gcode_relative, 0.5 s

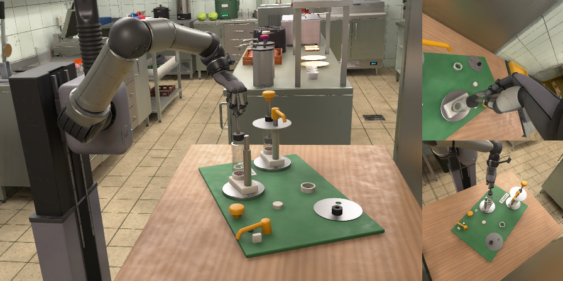R 451 -21 239, -1 0 -100, 76 -65 -1, 2, tips 14 32 104, 19 46 104, 5 48 105, -8 36 47. Base. Camera 598 -1201 583, -17 93 -34, 98 17 -5

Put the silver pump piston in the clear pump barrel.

G91 G1 X1.2 Y-0.8 Z-2.7 A0.7 B2.1 C0.0 S0.0
